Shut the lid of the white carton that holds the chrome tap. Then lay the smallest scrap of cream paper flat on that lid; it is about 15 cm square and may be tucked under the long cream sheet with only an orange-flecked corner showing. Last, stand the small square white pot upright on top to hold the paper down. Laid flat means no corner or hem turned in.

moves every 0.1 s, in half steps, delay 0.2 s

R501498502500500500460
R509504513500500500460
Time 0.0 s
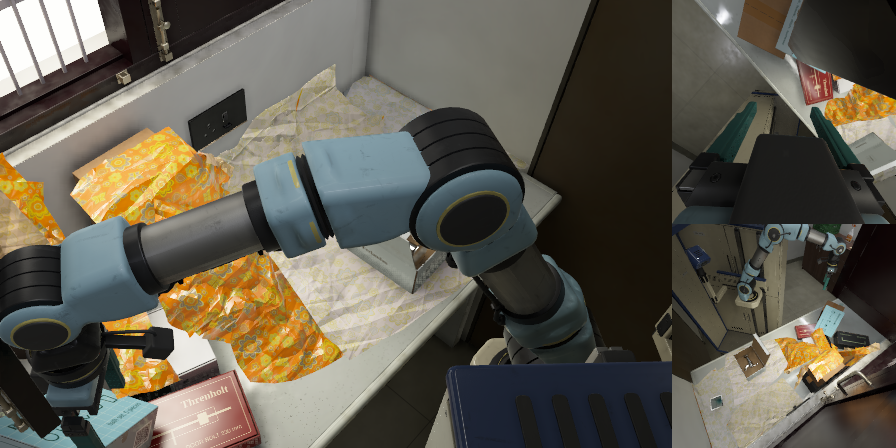C550 R444682326499600500496500600080e530604347

R521512532500500500460
R538520554500502500460
R550526573500502500460
R559532584500502500460
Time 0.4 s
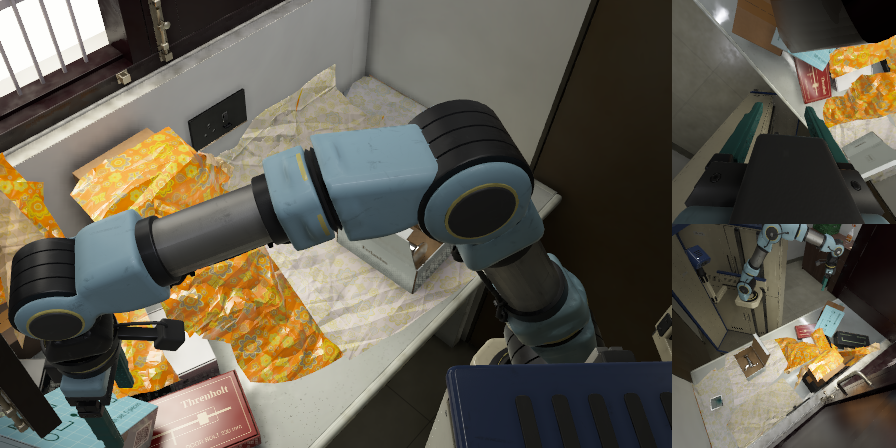C550 R447684330500600501496499600057e532603348

R561534590500502500460
R561534590500502500465
R559534589
R559534589
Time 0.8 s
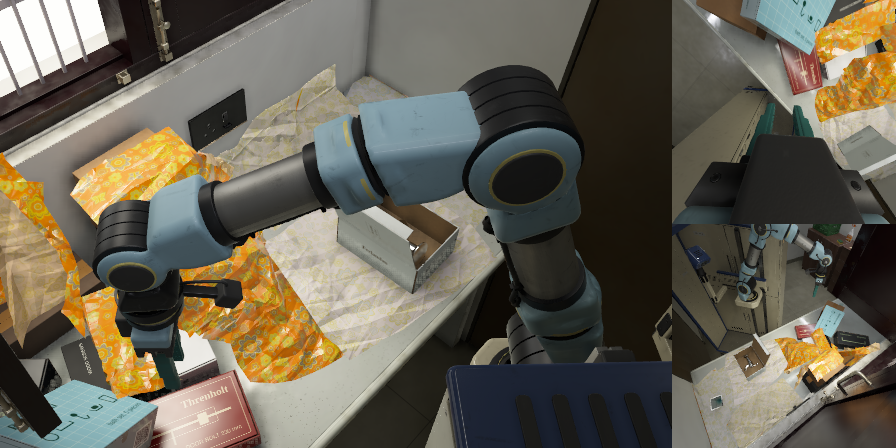C550 R459691348499600500498500600021e543597354

R561534590500502500500
R561534590
R560534588500502500500
R559534589
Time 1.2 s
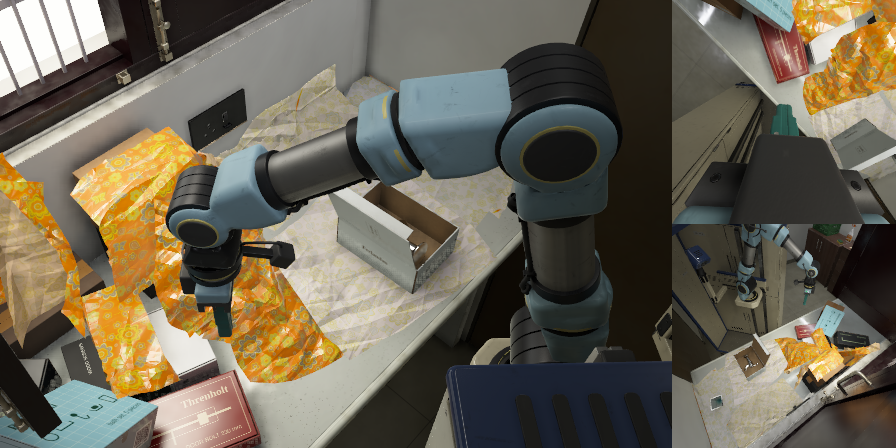C550 R472699367499600500499500600000e552594358

R559534589501502497500
R559534589
R561536590500502500500
R560534588500502500500
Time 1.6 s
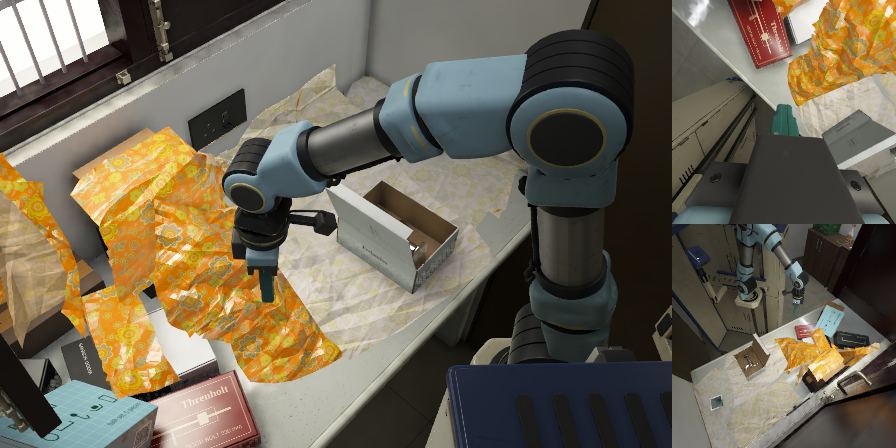C550 R485707387500600500500500600000e556593361

R560534588502502499500
R559534589502502499500
R559536589500502500500
R560536591
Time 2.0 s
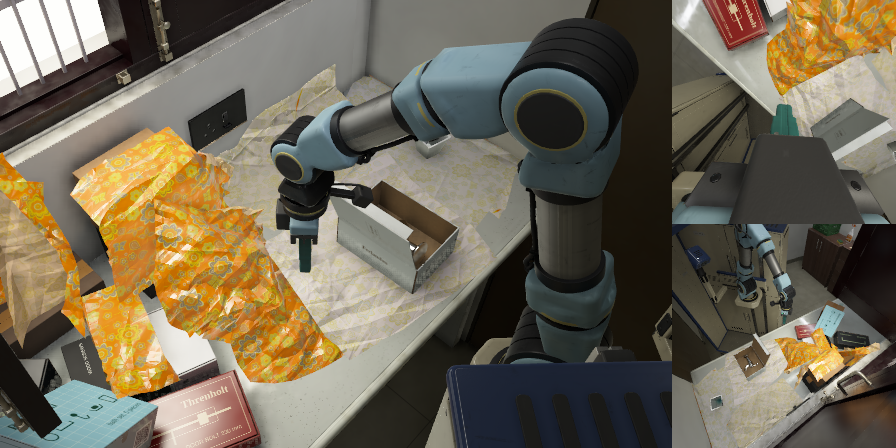C550 R500715408500600500502500600000e557594368

R560534588502502499500
R559532586
R559530584500502500500
R555522577501502502500
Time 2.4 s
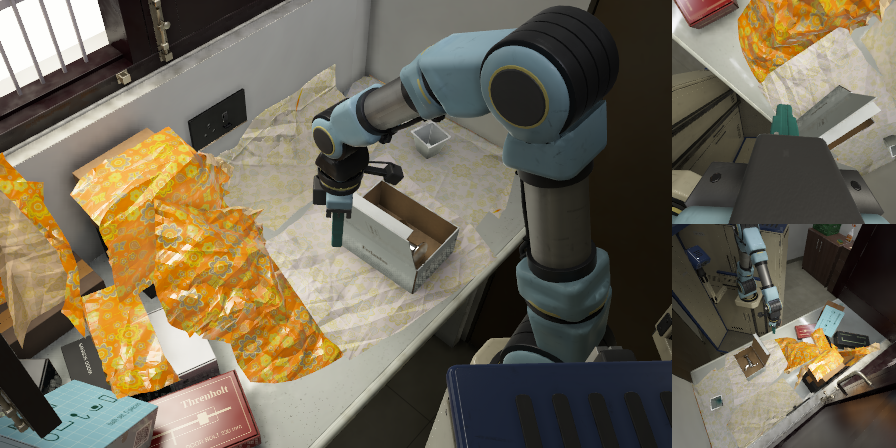C550 R513723427500600500503500600000e554597377

R552514568
R550508560
R550504560
R550504560
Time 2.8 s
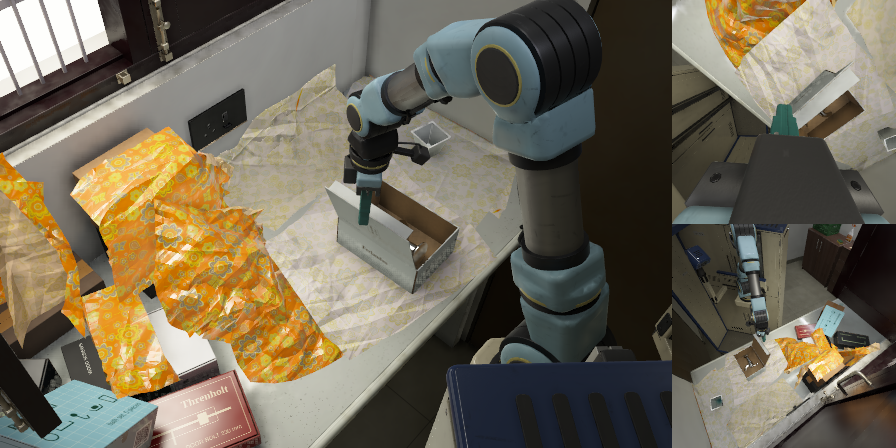C550 R524727440500600500504500600000e554599384

R550506560
R549512558
R550520555
R546530552
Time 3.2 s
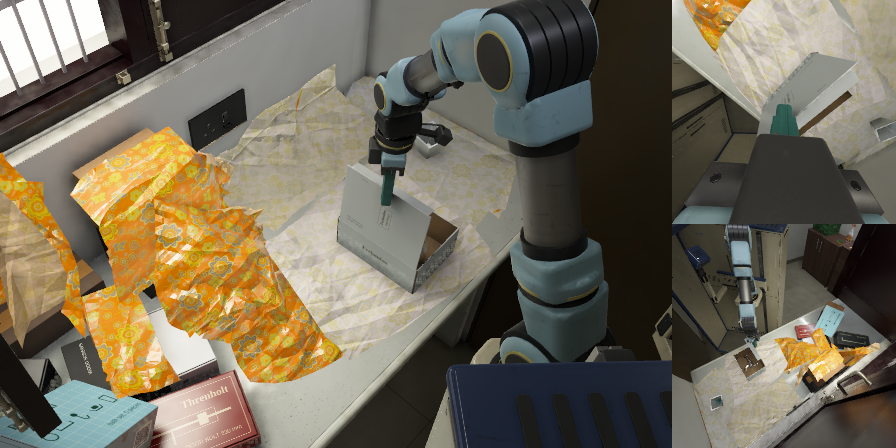C550 R535728453500600500504500600000e556601392

R542540550
R537548544
R534556538
R527558529
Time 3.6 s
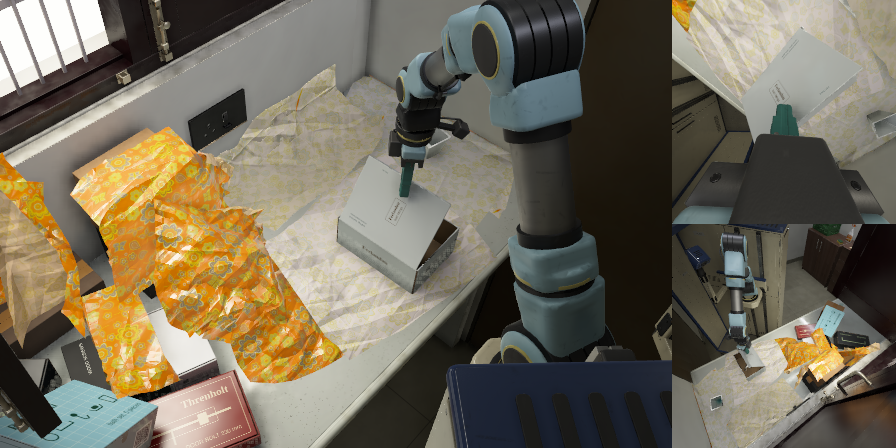C550 R545736464500600500504500600000e557606402

R521554523
R512538514
hold
hold
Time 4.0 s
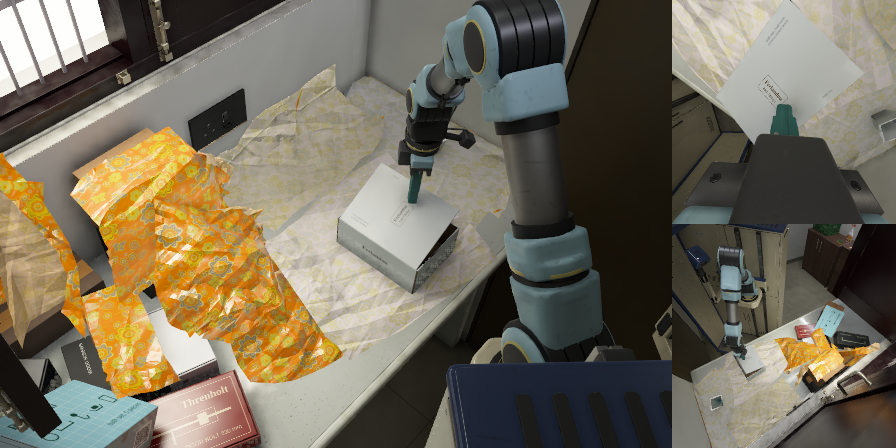C550 R550748470500600500504500600000e558613414

hold
hold
hold
hold
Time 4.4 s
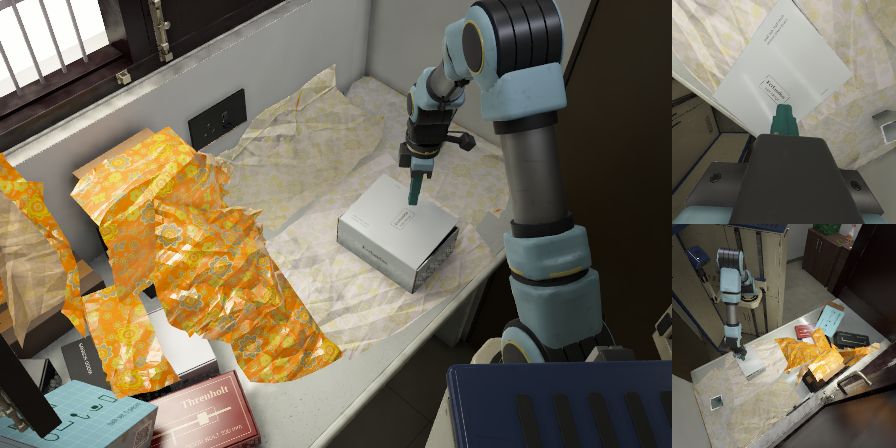C550 R550749471500600500504500600000e558615415

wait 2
R502502499
R502506499
R500510500
R500510500
R500508500
R500508500
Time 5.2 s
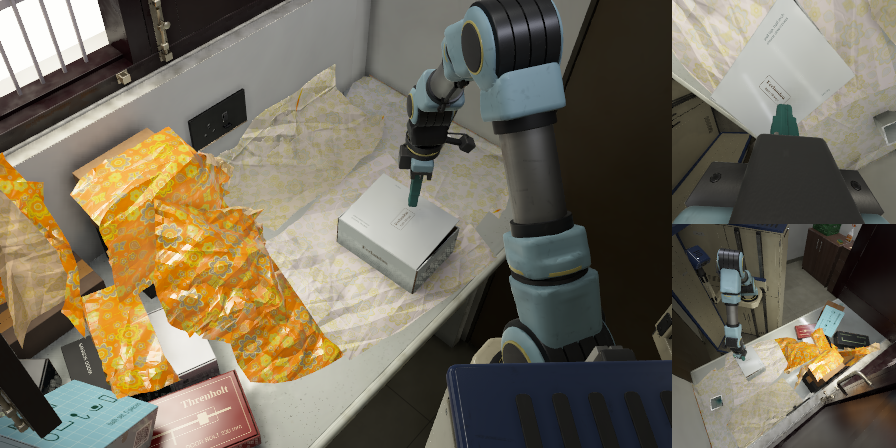C550 R550750471500600500504500600000e558615416

R500510500
R503510501
R502508499
R500508500
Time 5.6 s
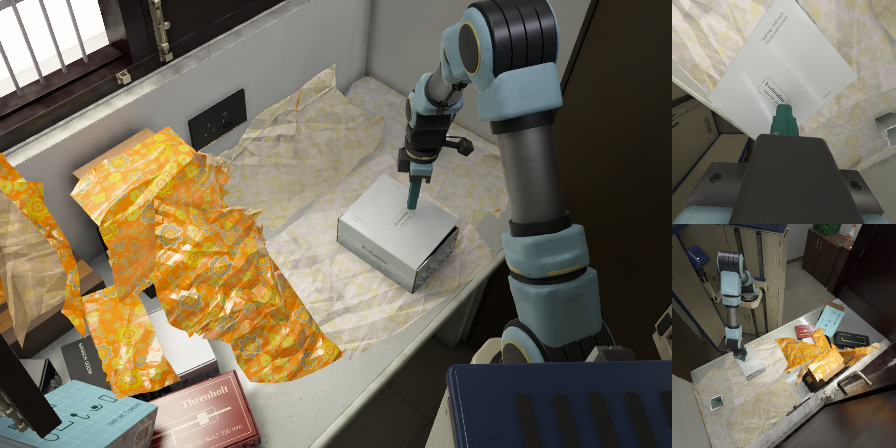C550 R550753471500600500504500600000e557617418

R500510500
R503510501
R502508499
R500508500
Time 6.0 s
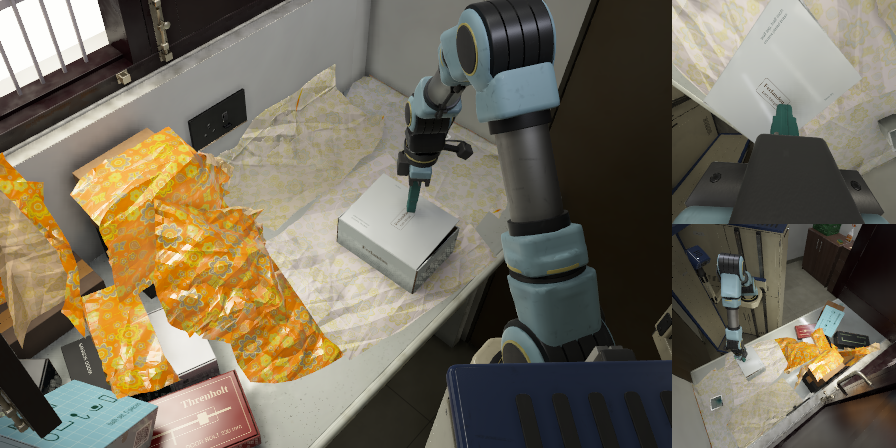C550 R550755471500600500504500600000e557618419

R500510500
R500512500
R500512500
R501512502
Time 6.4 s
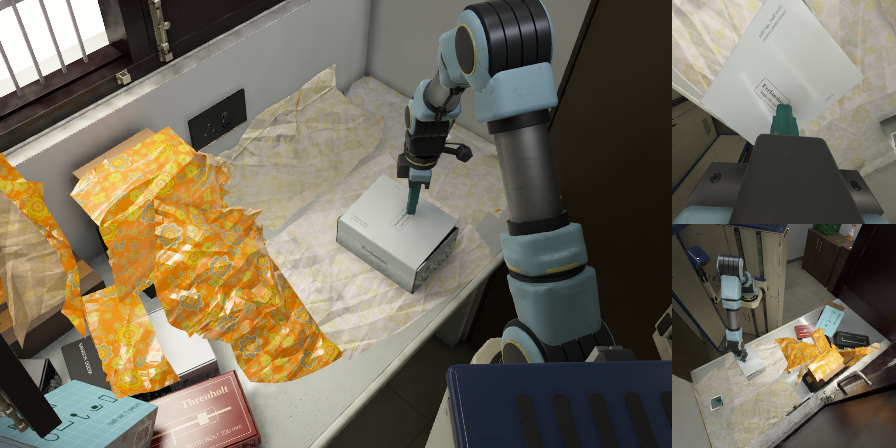C550 R550757471500600500504500600000e557619420

R501512502
R501512502
R501512502
R501512502
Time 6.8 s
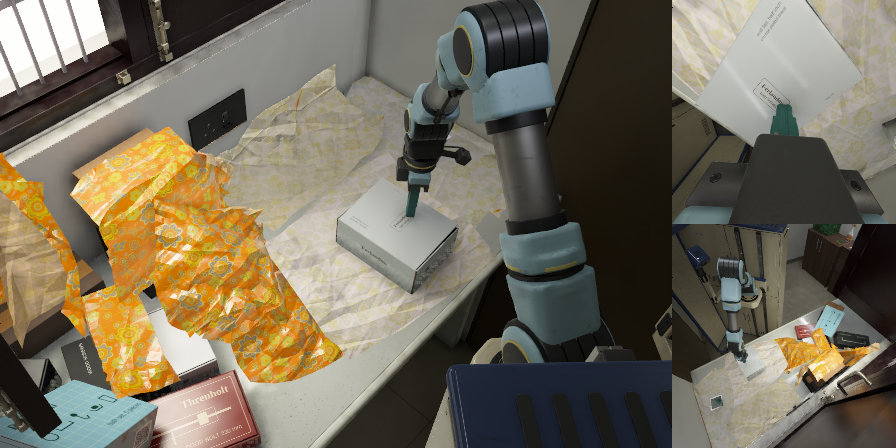C550 R550759471500600500504500600000e557620422

R500514500
R502514499
R500498500
R503498501
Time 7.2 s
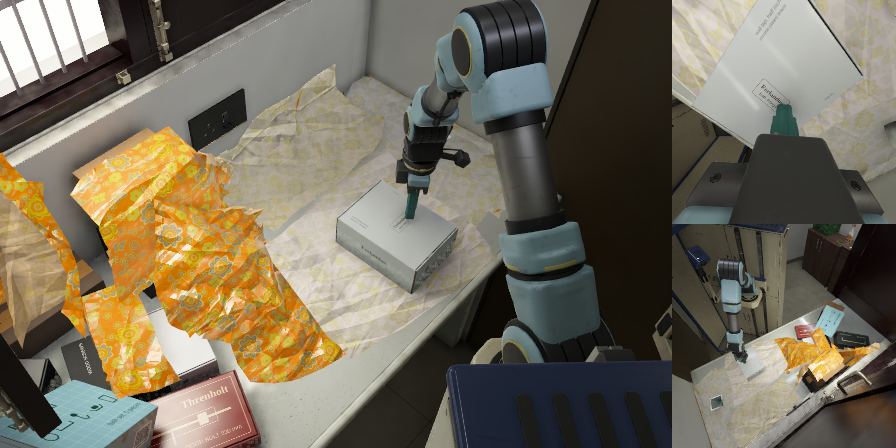C550 R550761471500600500504500600000e557622423

hold
hold
hold
hold
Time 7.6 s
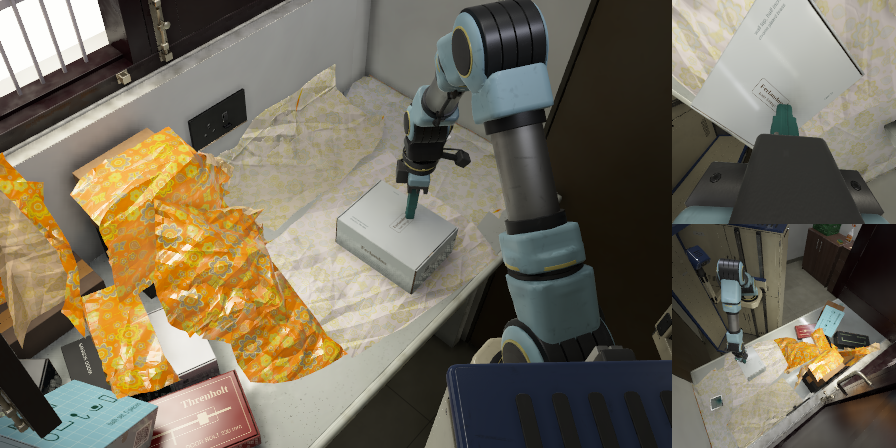C550 R550761472500600500504500600000e557621423

R510480502500500500528
R523462506
R551464518
R577480529
R596496535
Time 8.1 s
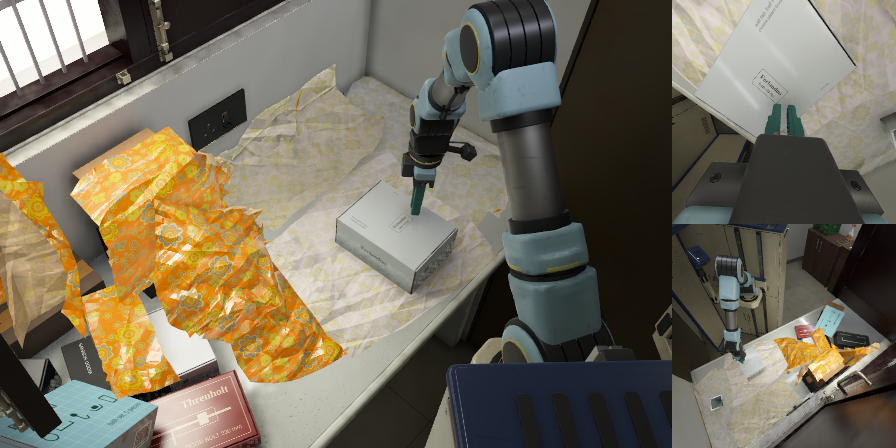C550 R553756473500600500504500600013e559619421

R599508533
R598518536
R597524537
R590538533
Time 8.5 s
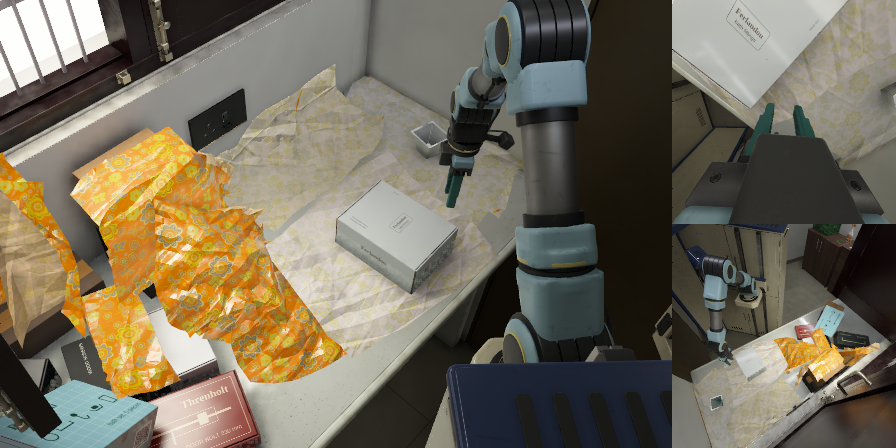C550 R574756480500600500504500600028e570620424

R585550532
R576560528
R564562523
R548552518
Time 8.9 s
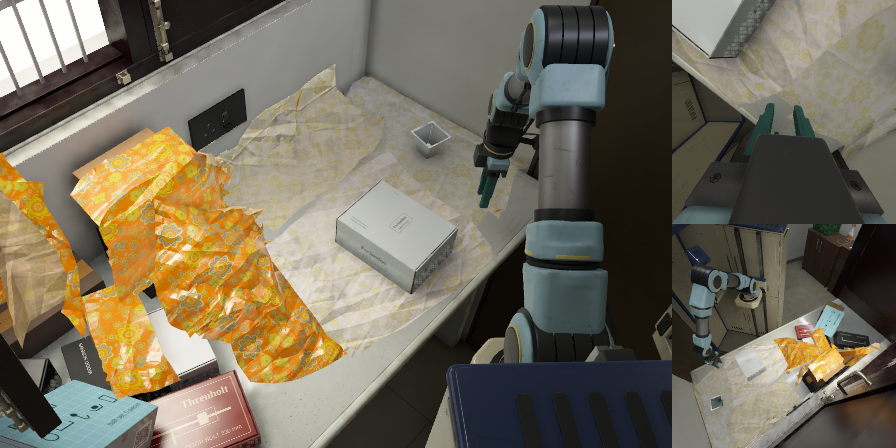C550 R593765487500600499504501600028e582628432

R533536512
R516518505502500499500
hold
hold
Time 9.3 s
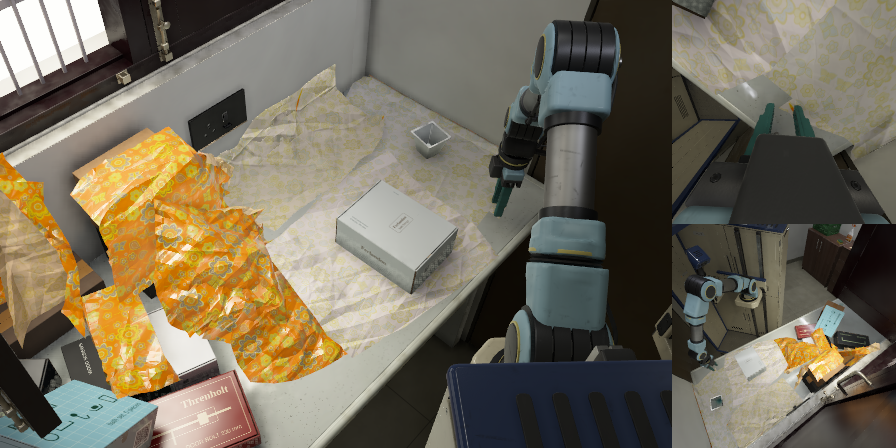C550 R603775490500600500504500600028e590638439

R502498499
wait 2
R506510499503502501500
R512520501
R512520501
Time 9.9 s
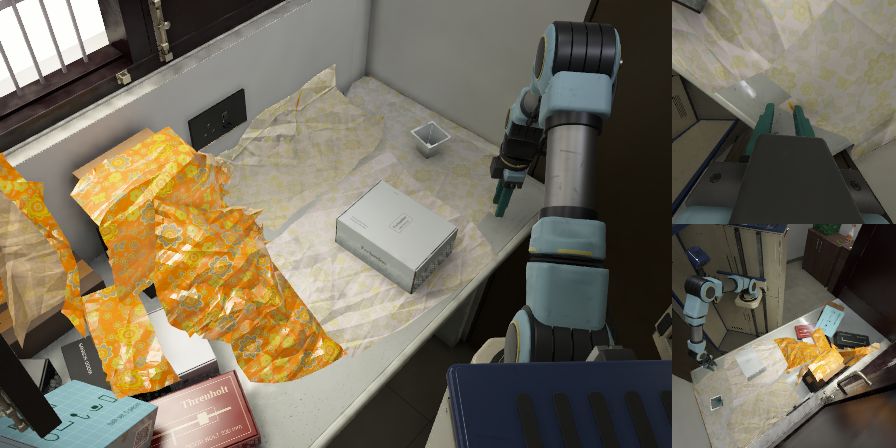C550 R603776490500600500504500600028e591639439

R504516503502500499500
R502514499
R499510498
R500504500
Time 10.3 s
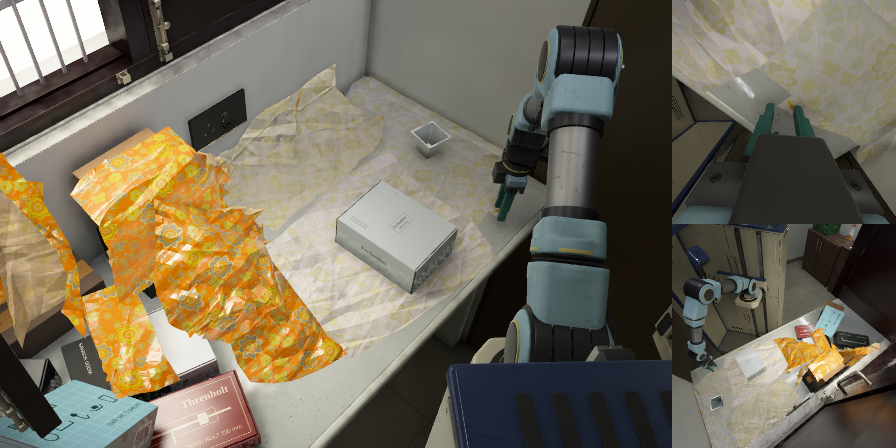C550 R605780491500600502505498600028e593642441

hold
hold
R499502498500500500472
hold
hold
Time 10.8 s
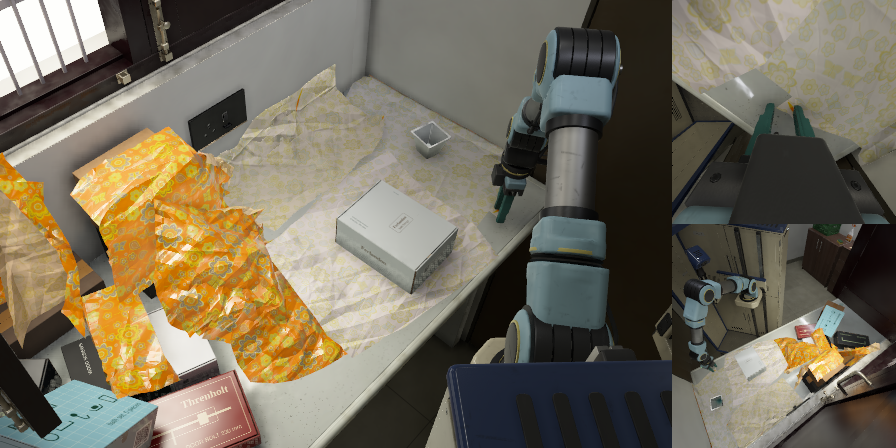C550 R605781491500600502505498600028e593642441

R501504497
hold
hold
R499506498
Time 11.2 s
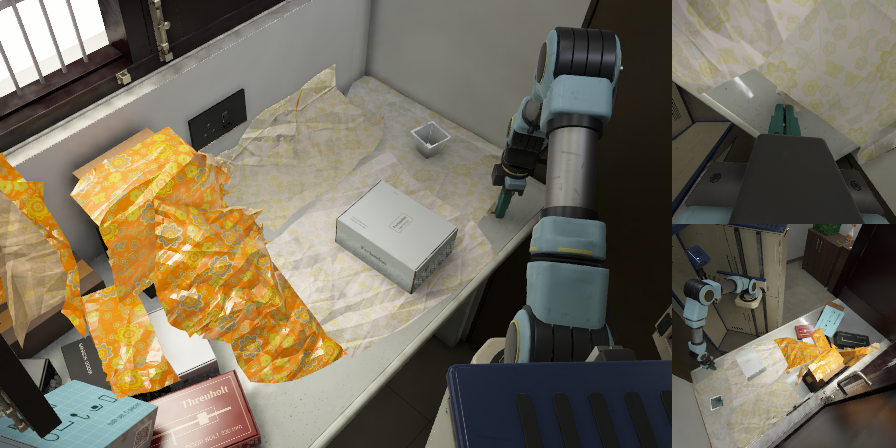C550 R605781491500600502505498600001e593642441

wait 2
R510498485
R522490473498498501500
R536482461
R540478452498500501500
R542472446498500501500
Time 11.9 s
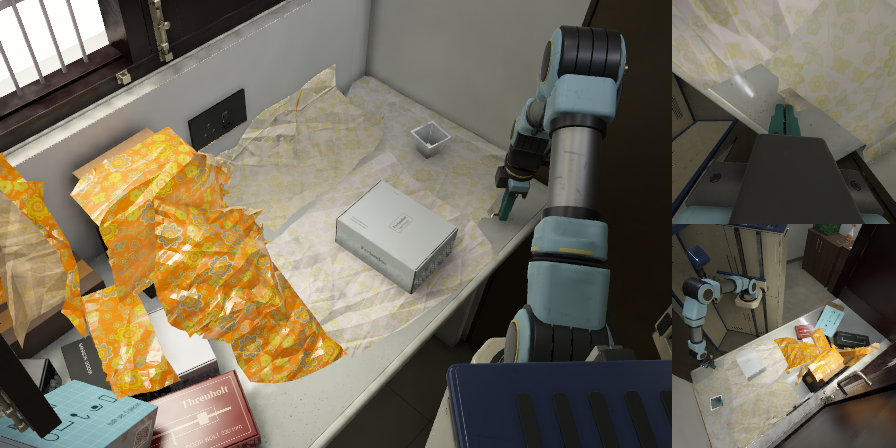C550 R608780487500600501504499600001e596639439

R534466448497500499500
R515446456
R493426465498500501500
R472414477
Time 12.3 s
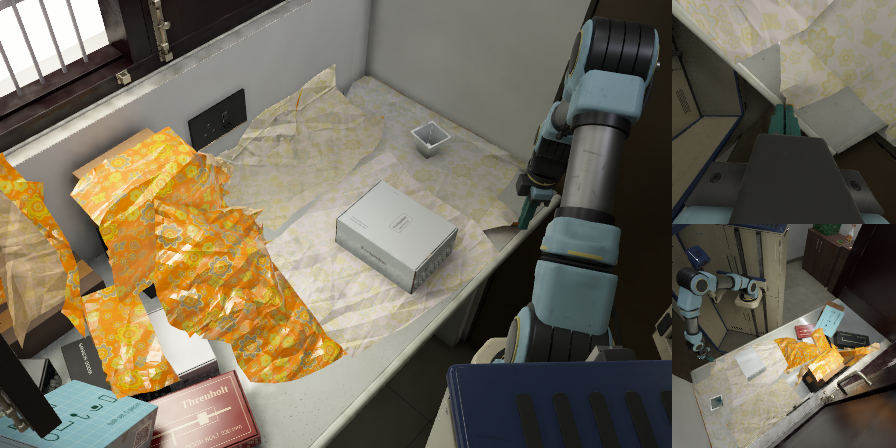C550 R615775477500600500504500600001e601633434

R456410485
R447408490
R447410490
R439424487
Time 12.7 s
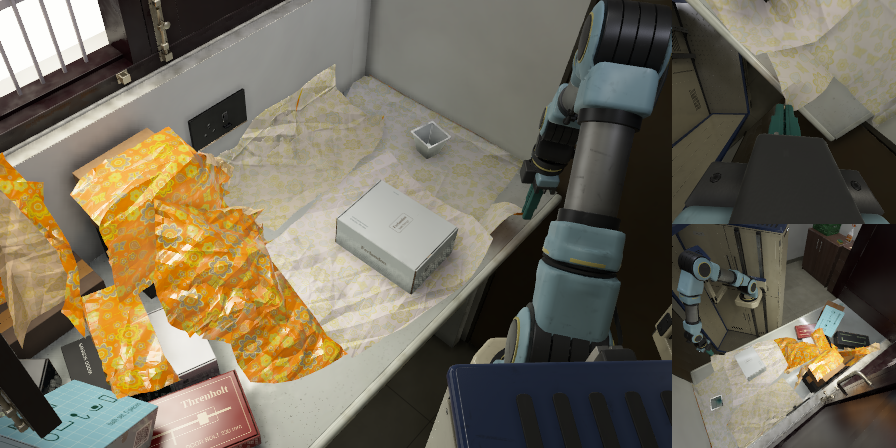C550 R610757472500600500504500600001e596619423

R432438487
R440460489
R457476491
R478490496
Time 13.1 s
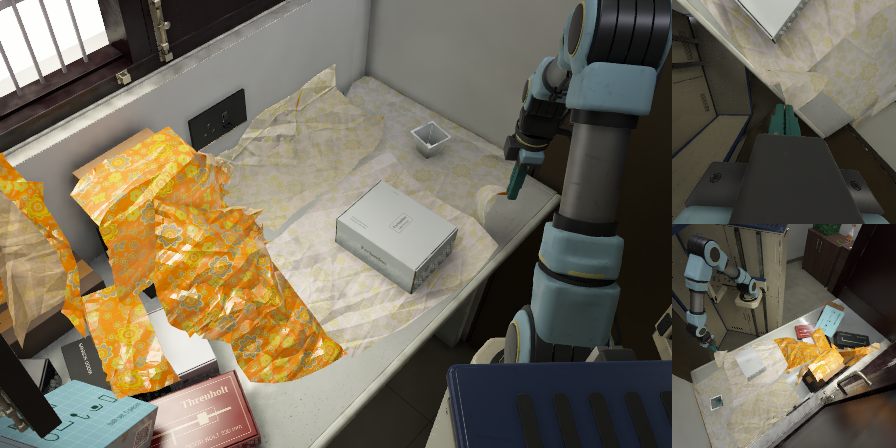C550 R597741470500600500504500600001e587609412

hold
hold
hold
hold
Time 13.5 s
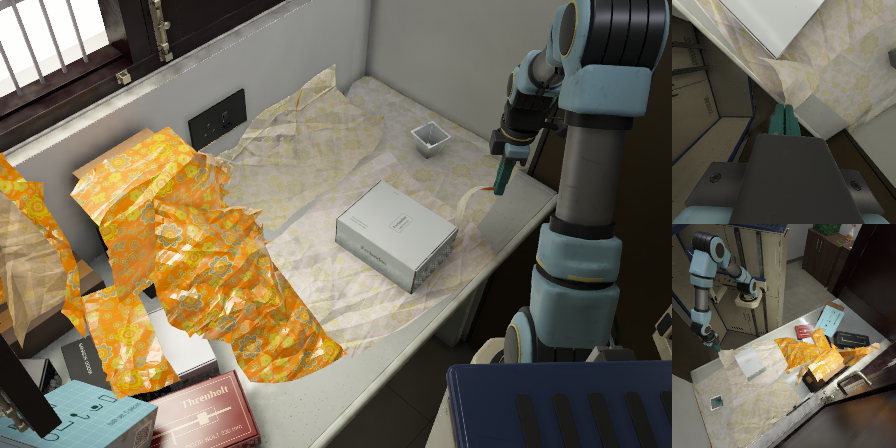C550 R591738469500600500504500600001e584607409

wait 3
R491480505500516500500
R483458511499534498500
R473444517499546498500
R467442515500552500500
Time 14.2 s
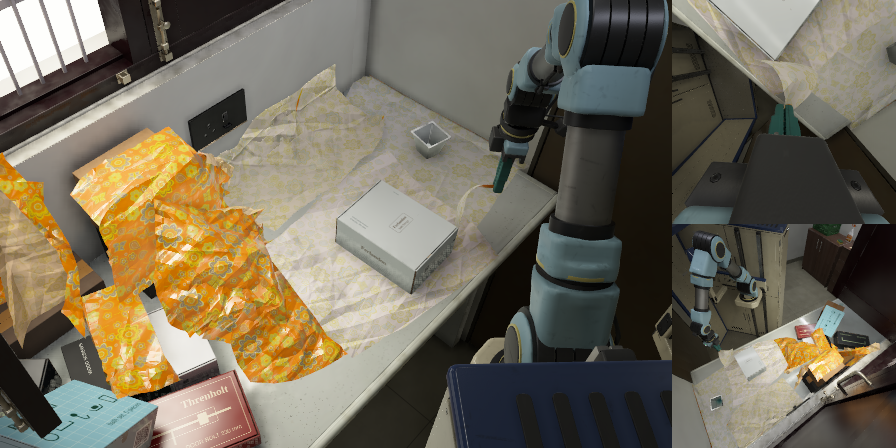C550 R590735470500600500512500599001e583607409

R460444514502552499500
R450452513502546499500
R430462513500534500500
R412468513498522501500e455500492
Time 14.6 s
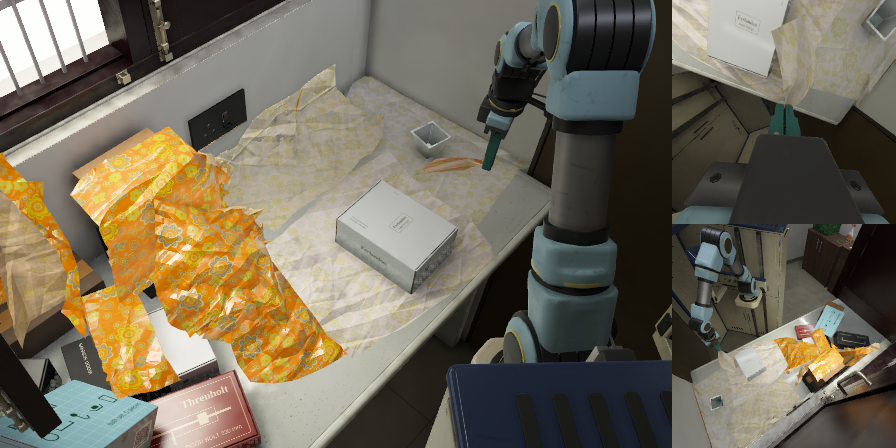C550 R582723473500600500547499588001e577603404

R401476510499518498500
R395484506500518500500
R394492502500518500500
R400502492500518500500
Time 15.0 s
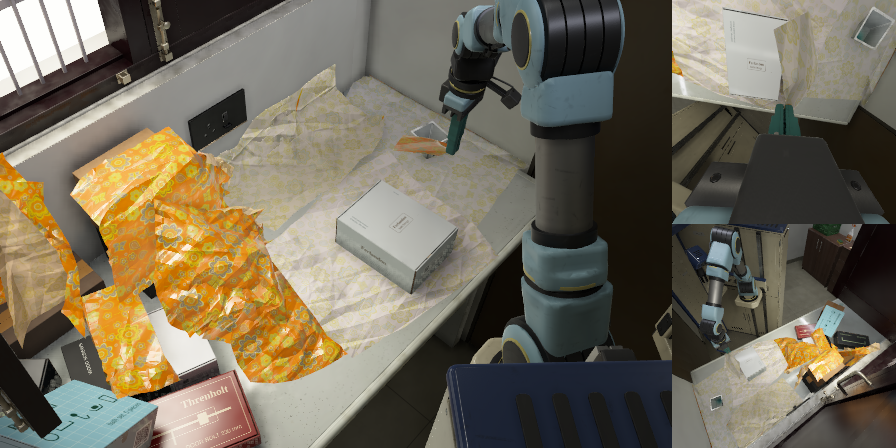C550 R560717476501600500564499577001e565603401

R427524473500512500500
R461546453500506500500
R492558443
R509562441501502502500
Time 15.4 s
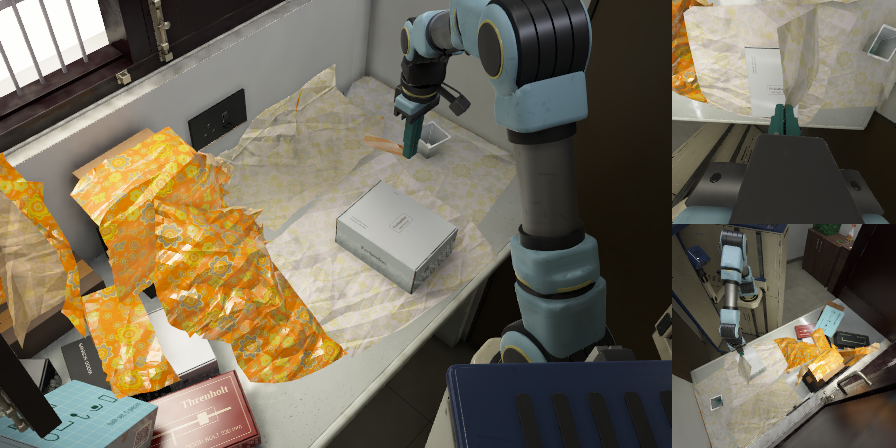C550 R544720473501600500570499571001e559605401

R517564443
R516564449
R514562454
R512562459
